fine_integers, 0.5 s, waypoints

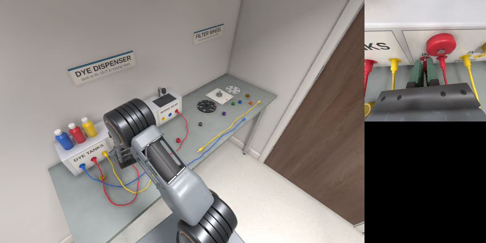R 615 69 60, 85 -1 -52, 11 -97 20, 12. Base. Camera 4 117 747, 57 -43 -70, -60 -80 0
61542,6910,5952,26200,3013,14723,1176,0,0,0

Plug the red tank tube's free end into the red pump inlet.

63865,7160,6300,25896,2669,15160,0,-34,0,-4
